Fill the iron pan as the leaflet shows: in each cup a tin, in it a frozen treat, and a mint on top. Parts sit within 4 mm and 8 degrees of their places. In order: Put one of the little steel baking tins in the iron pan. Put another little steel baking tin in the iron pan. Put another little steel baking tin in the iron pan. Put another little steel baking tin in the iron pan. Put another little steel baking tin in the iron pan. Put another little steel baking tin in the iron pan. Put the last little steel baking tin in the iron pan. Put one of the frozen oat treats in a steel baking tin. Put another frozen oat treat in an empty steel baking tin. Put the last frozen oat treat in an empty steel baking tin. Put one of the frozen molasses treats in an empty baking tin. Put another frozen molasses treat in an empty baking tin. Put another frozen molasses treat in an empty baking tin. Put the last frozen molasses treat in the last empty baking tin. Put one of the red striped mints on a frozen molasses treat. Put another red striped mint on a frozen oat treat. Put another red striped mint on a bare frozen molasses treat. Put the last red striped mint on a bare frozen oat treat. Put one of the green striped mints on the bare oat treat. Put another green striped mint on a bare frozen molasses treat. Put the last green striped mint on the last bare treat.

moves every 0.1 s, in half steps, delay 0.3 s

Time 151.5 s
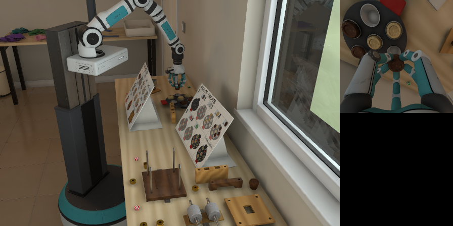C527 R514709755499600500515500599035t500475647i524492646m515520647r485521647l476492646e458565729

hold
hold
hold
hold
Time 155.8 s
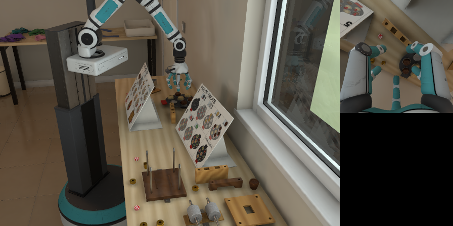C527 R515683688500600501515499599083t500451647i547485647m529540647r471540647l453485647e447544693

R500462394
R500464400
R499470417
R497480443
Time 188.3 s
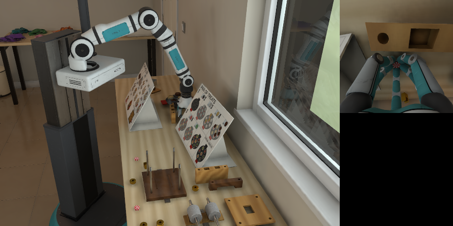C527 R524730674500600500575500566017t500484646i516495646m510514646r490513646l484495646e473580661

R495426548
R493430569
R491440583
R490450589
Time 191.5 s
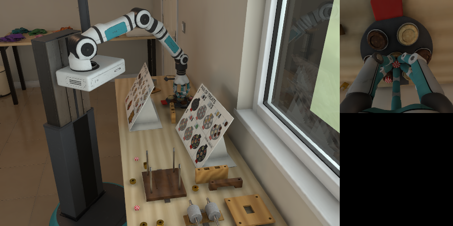C527 R519720738500600500575500566021t500482647i518494647m511515647r489515647l483494647e460586693

Rt500497500i503499500r498503500
R498492498
R497480494m500501500
R495462483t500498500i501500500m501502500r499502500l498500500
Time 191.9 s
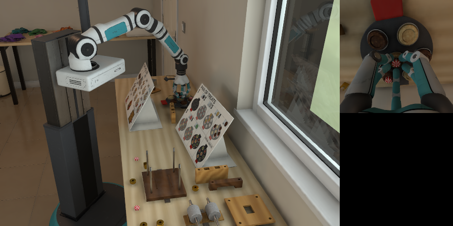C527 R519720738500600500575500566029t500477647i522493647m513518646r486518647l478492647e460586693

R493442461
R490430435
R488432417
R487440407500500500500
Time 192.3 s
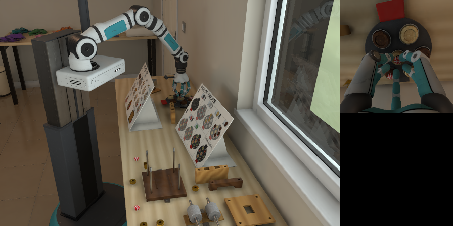C527 R519714735500600500575500566033t500475647i523493647m514520646r485520647l477492647e459582692

R487446401
R487450397
R489456396
R488460394498502500500
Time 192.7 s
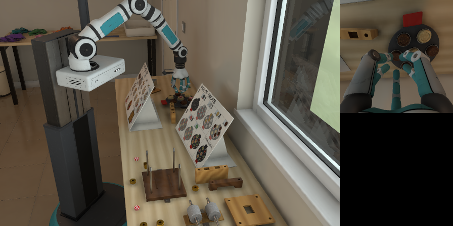C527 R517701717501600501575499566035t500474647i524493647m515520646r485521647l476492647e457565682

R488464392
R488468392500502500500
R488472392
R486476391498502500500
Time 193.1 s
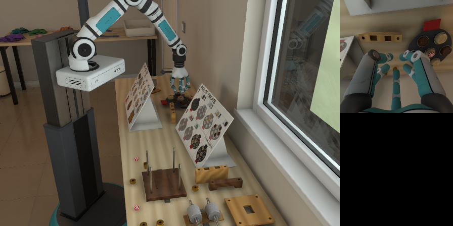C527 R515692695501600500576499565035t500474647i524493647m515520646r485521647l476492647e453553670

R481480390
R477484390
R473490391
R467496392498502500500
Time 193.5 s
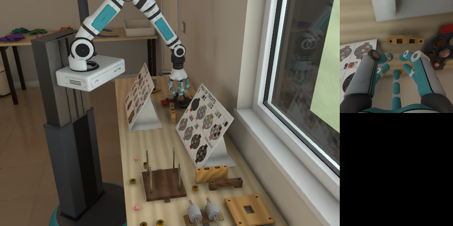C527 R512687672501600501576499565035t500474647i524493647m515520646r485521647l476492647e450546658

R462502393
R456506396500502500500
R452510397
R449514400498502500500
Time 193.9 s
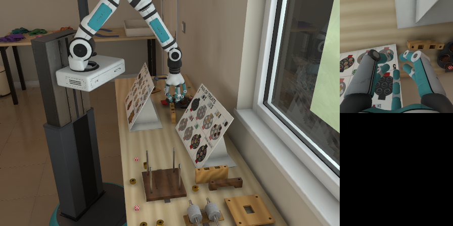C527 R507685649501600500577499564035t500474647i524493647m515520646r485521647l476492647e446541646

R443518405
R440522408
R438524408498502500500
R436528408
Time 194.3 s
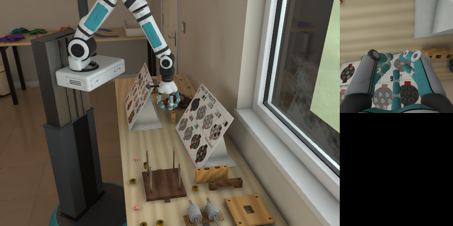C527 R497688627500600501578499563035t500474647i524493647m515520646r485521647l476492647e443539636

R434530411
R433534415
R435536415500502500500
R437540416
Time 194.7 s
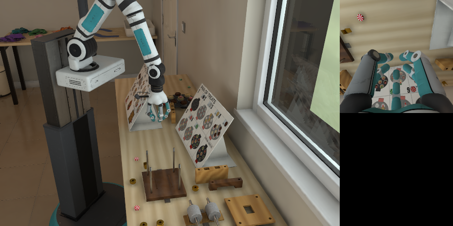C527 R484694608500600501578499562035t500474647i524493647m515520647r485521647l476492647e441540625

R439544416498502500500
R442550421
R448558430
R461556446
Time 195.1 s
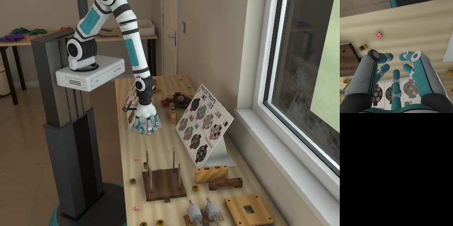C527 R471702590500600501579499562035t500474647i524493647m515520647r485521647l476492647e440544611

R475542466
R489524484
R495510495
hold
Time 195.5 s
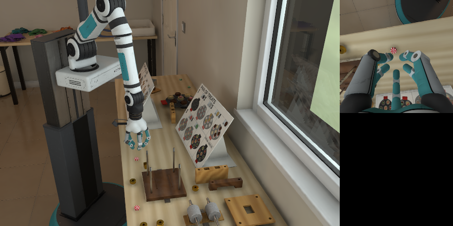C527 R461714576500600501579499561035t500474647i524493647m515520647r485521647l476492647e440553597

hold
hold
hold
hold
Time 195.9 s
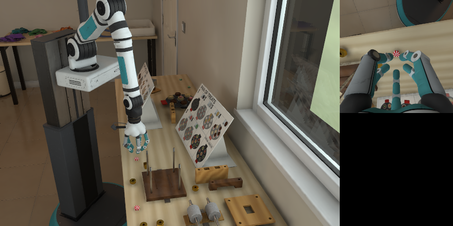C527 R460716575500600500579500561035t500474647i524493647m515520647r485521647l476492647e441556594

R500500502
hold
hold
hold
R498510500t500501500i499500500m500499500r501499500l501500500
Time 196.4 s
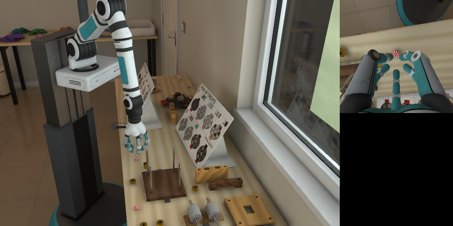C527 R461717575500600500579500561035t500474647i524493647m515520647r485521647l476492647e441556594

R498522500t500504499i494502498m497495498r504495498l506502498
R496538499t500502500i499500500m499499500r501499500l501500500
R496550499t500502499i497501499m498498499r502498499l503501499
R496548501t500500501i502499501m501501501r499501501l499500501
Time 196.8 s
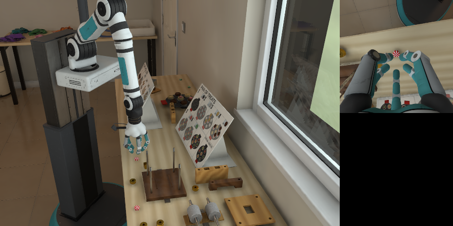C527 R461718575500600500579500561034t500475647i523493647m515520646r485520647l476492647e441556593

R498538502
R498524500
R498514500
R498506500t500499500
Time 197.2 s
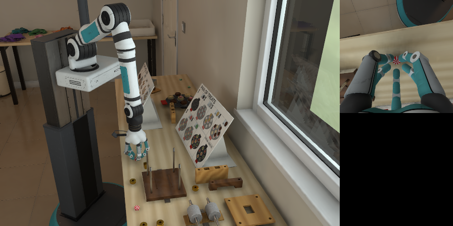C527 R460728575500600500579500561029t500477647i521493646m513518646r487518646l478493646e445565589

R498508502t500502500i498501500m499499500r501499500l502500500
R498506502t500505500i495502500m497496500r503496500l505501500
hold
Rt500505500i495501500m497496500r503496500l505501500
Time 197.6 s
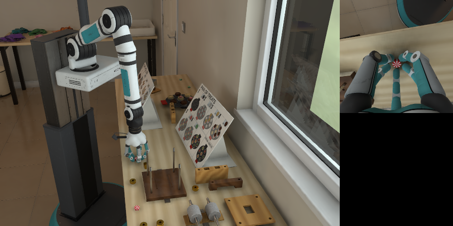C527 R460730575500600500579500561030t500477647i522493647m514519646r486519647l478493647e447567588

Rt500505500i495501500m497496500r503496500l505501500
Rt500505500i495501500m497496500r503496500l505501500
R498508500t500501499i498501499m499499499r501498499l502501499
Rt500504497i494502496m496495496r504495496l506502496
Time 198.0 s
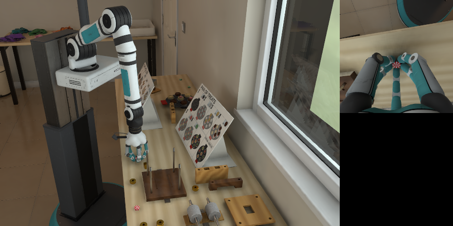C527 R460730575500600500579500561020t500482647i517494647m511515647r489515647l483494647e447567588

Rt500506496i492503495m495493495r505493495l508503495
R496506503t500505497
R498492502
R499472506
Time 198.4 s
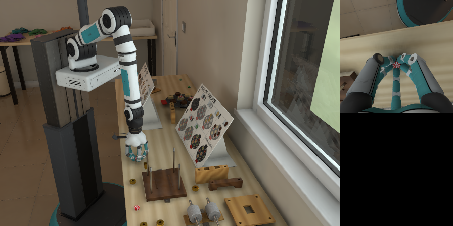C527 R461730575500600500579500561018t500484646i516495646m510514646r490514646l484495646e447567588

R509444517
R518424533
R530420551
R539426564
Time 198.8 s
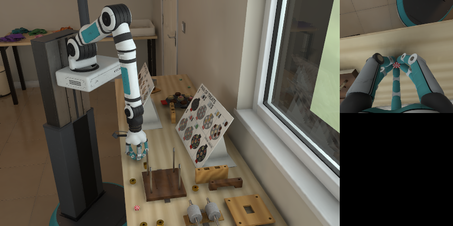C527 R461727575500600500579500561017t500484646i516495646m510514646r490514646l484495646e446565589

R546436573
R551442578
R552448580
R552452582
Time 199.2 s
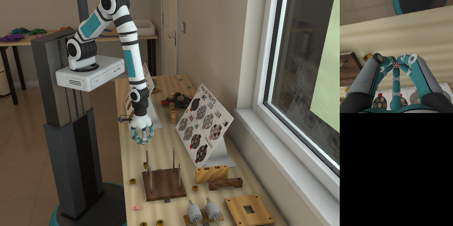C527 R468710587500600500579500561017t500484646i516495646m510514646r490514646l484495646e444552602

R552456584
R555458585
R555460585
R555460585
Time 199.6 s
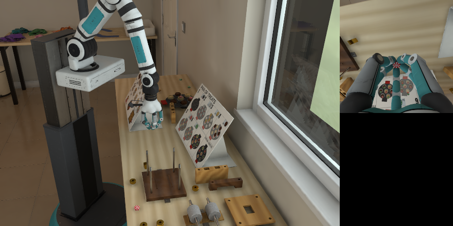C527 R480700604500600499579500561017t500484646i516495646m510514646r490514646l484495646e444544618

R555462585
R553464586
R549468588
R546472593
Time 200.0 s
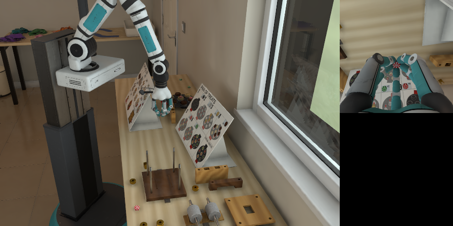C527 R492691623500600499579501561017t500484646i516495646m510514646r490514646l484495646e443540631

R539478598
R533484602
R526490603
R522494604
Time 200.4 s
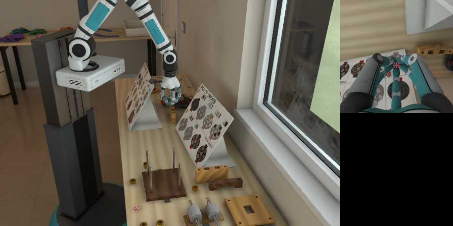C527 R502685642500600499579500561017t500484646i516495646m510514646r490513646l484495646e443539641

R516500605
R512504608i493502497r504495497l507501497
R510508608
R508508606
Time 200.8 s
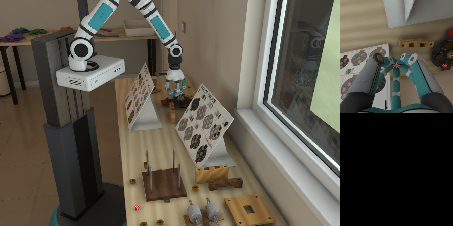C527 R508683665500600499579500561017t500484646i516495646m510514646r490514646l484495646e445541651

R506512607
R504514607
R504514607
R506514605
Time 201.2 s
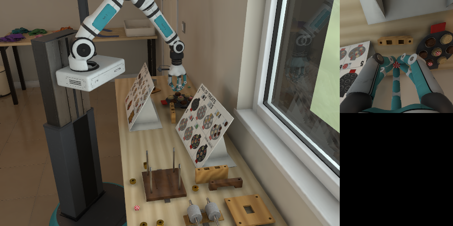C527 R511686688500600499579500561017t500484646i516495646m510513646r490514646l485495646e448545663

R504516605
R504518605
R504522605
R506524605
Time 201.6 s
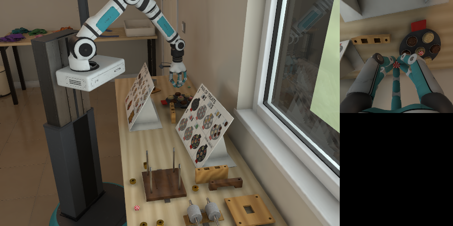C527 R512689711500600499579500561017t500484646i516495646m510513646r490514646l485495646e450552674

R505530603
R502536599t500505498m496494497l506503497
R503544589
R502548575
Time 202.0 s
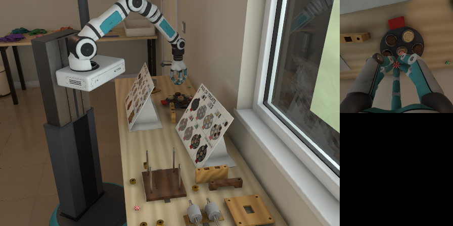C527 R514695734500600499579500561017t500484646i516495646m510513646r490514646l485495646e452563686

R499540551
R497526529
R498512509
R498502500
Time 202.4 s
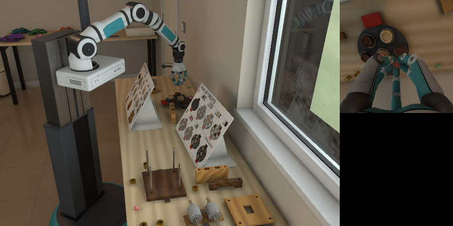C527 R515705752500600499579501561017t500484646i516495646m510514646r490514646l484495646e454578697

hold
hold
hold
Ri493502496l507502496
hold
